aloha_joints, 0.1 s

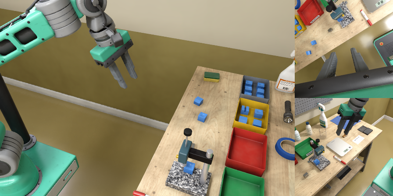R joints -35 -5 -1 79 -23 87 -102, 395 277 459, 25 20 -95, -31 -91 -27, 36. Torso joints 566. Camera 693 -268 886, -31 71 -63, 92 39 -1
[-0.610, -0.081, -0.009, 1.377, -0.402, 1.524, -1.772, 0.33, 0.566]

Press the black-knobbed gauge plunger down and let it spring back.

[-0.553, -0.063, 0.040, 1.366, -0.347, 1.407, -1.702, 0.00, 0.566]
